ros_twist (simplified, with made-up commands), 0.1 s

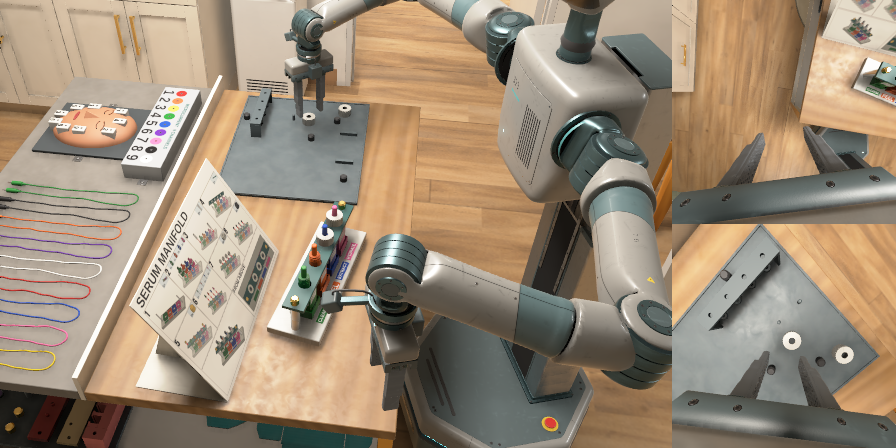R 501 -529 77, 0 1 -100, -94 -34 0, 54. L 553 518 278, 0 0 -100, 0 -100 0, 71. Base. Camera 754 1086 1181, -15 -71 -69, -98 19 2

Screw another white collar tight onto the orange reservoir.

right_twist: {linear: {x: -0.001, y: -0.039, z: -0.017}, angular: {x: 0.00, y: 0.00, z: 0.00}}
right_gripper: {position: 0.054}
left_twist: {linear: {x: 0.000, y: 0.000, z: 0.000}, angular: {x: 0.00, y: 0.00, z: 0.00}}
left_gripper: {position: 0.071}
cmd_vel: {linear: {x: 0.000, y: 0.000}, angular: {z: 0.00}}
